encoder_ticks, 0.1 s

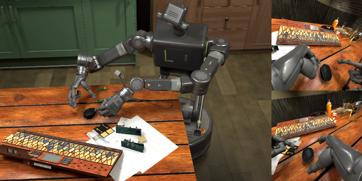R joints 33 56 18 117 57 -71 64, 581 -398 59, 46 53 -71, 81 -58 9, 96, tips 15 -12 123, 24 104 124, 6 106 125, -10 41 66, -22 39 59. L joints 110 -10 -85 63 52 -41 107, 640 -308 74, -2 -81 -59, -100 2 1, 0, tips 21 -44 80, 17 -48 125, 6 -44 74, -10 -40 66, -22 -39 60. Torso joints 74. Camera 1745 180 1142, -75 -20 -63, -25 97 -2
2420,2689,2251,3376,2702,1237,2778,96,15,-12,123,24,104,124,6,106,125,-10,41,66,-22,39,59,3299,1931,1087,2766,2634,1583,3265,0,21,-44,80,17,-48,125,6,-44,74,-10,-40,66,-22,-39,60,74

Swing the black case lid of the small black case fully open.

2435,2690,2223,3369,2694,1235,2787,84,15,-2,124,24,95,125,6,95,125,-10,41,66,-21,39,59,3299,1931,1087,2766,2635,1584,3265,0,21,-44,81,18,-48,124,6,-44,74,-10,-40,66,-22,-39,59,74
